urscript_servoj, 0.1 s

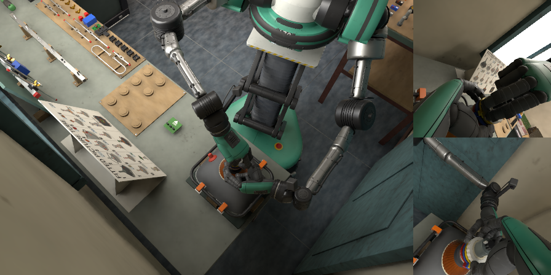R joints 95 27 -86 79 102 -60 -24, 556 11 265, 0 -1 -100, 31 95 -1, 43, tips 15 18 124, 24 76 125, 6 76 125, -10 40 62, -21 40 56. L joints 57 19 -39 51 120 -76 8, 560 17 236, -61 -79 -9, -79 59 18, 44, tips 16 -18 124, 25 -77 125, 7 -78 125, -10 -43 56, -22 -42 50. Torso joints 267. Base. Camera 932 95 1152, -40 -19 -90, -42 91 0
servoj([1.6579, 0.4746, -1.4927, 1.3763, 1.7866, -1.0487, -0.4157]) # right
rq_move(142) # right
set_thumb([0.015, 0.018, 0.124]) # right
set_index([0.024, 0.076, 0.125]) # right
set_middle([0.006, 0.076, 0.125]) # right
set_ring([-0.010, 0.040, 0.062]) # right
set_little([-0.021, 0.040, 0.056]) # right
servoj([0.9941, 0.3395, -0.6889, 0.8906, 2.1022, -1.3282, 0.1352]) # left
rq_move(137) # left
set_thumb([0.016, -0.018, 0.124]) # left
set_index([0.025, -0.077, 0.125]) # left
set_middle([0.007, -0.078, 0.125]) # left
set_ring([-0.010, -0.043, 0.056]) # left
set_little([-0.022, -0.042, 0.050]) # left
set_torso([0.267])
set_base([0.000, 0.000, 0.0000])

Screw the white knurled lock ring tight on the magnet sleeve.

servoj([1.7557, 0.5265, -1.6301, 1.5705, 1.4854, -0.9296, 0.2631]) # right
rq_move(182) # right
set_thumb([0.016, 0.036, 0.120]) # right
set_index([0.023, 0.065, 0.123]) # right
set_middle([0.006, 0.066, 0.122]) # right
set_ring([-0.010, 0.040, 0.059]) # right
set_little([-0.020, 0.041, 0.054]) # right
servoj([0.9933, 0.3375, -0.6903, 0.8827, 2.1013, -1.3303, 0.1324]) # left
rq_move(176) # left
set_thumb([0.018, -0.036, 0.120]) # left
set_index([0.023, -0.069, 0.124]) # left
set_middle([0.006, -0.066, 0.122]) # left
set_little([-0.021, -0.041, 0.051]) # left
set_torso([0.269])
set_base([0.000, 0.000, 0.0002])
